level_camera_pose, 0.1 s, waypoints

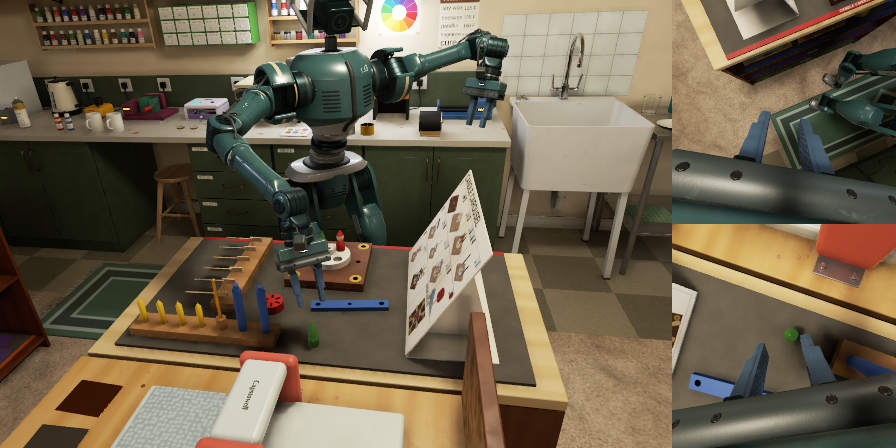R -82 612 823, 15 91 -38, -93 0 -38, 39. L 396 404 1374, -23 95 -22, -70 0 71, 32. Base. Camera 734, -2 47 88, 100 5 0
R480653456515591462407500462039 L599601593477595478430500571032 B500500500

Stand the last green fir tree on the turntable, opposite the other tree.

R480658452514591460406500466039
